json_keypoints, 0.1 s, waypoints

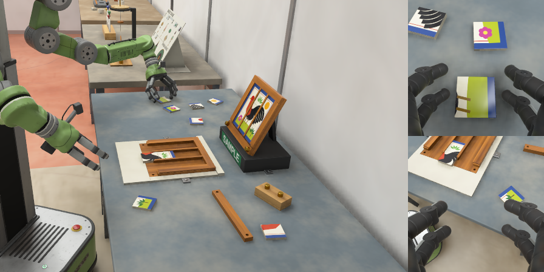R 498 -345 946, 40 58 -71, 82 -57 0, 70, tips 18 -43 146, 18 43 145, -18 43 146, -18 -43 145. L 443 431 825, 52 -41 -75, -62 -78 0, 69, tips 18 43 145, 18 -43 145, -18 -43 145, -18 43 145. Base. Camera 994 -1252 1510, -19 88 -44, 97 24 7
{"right": {"points": [450.2, -414.7, 1030.5, 461.4, -319.3, 945.7, 535.1, -370.4, 945.4], "thumb": [18.4, -42.8, 145.5], "index": [18.4, 42.9, 145.4], "middle": [-18.4, 42.7, 145.5], "ring": [-18.4, -42.6, 145.5]}, "left": {"points": [380.9, 479.4, 915.5, 414.8, 395.6, 824.8, 470.7, 465.5, 825.2], "thumb": [18.4, 42.7, 145.2], "index": [18.4, -42.8, 145.4], "middle": [-18.4, -43.0, 145.1], "ring": [-18.4, 43.2, 144.7]}, "base": [0.0, 0.0, 0.000]}

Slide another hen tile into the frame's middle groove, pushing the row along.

{"right": {"points": [451.7, -413.1, 1030.7, 462.6, -318.1, 945.4, 536.4, -368.7, 945.5], "thumb": [18.4, -43.4, 145.3], "middle": [-18.4, 42.5, 145.4], "ring": [-18.4, -42.4, 145.4]}, "left": {"points": [380.3, 478.7, 909.0, 414.5, 394.7, 818.5, 470.0, 465.2, 818.6], "index": [18.4, -42.7, 145.5], "middle": [-18.4, -43.1, 145.4], "ring": [-18.4, 43.3, 144.9]}, "base": [0.2, -0.1, 0.000]}
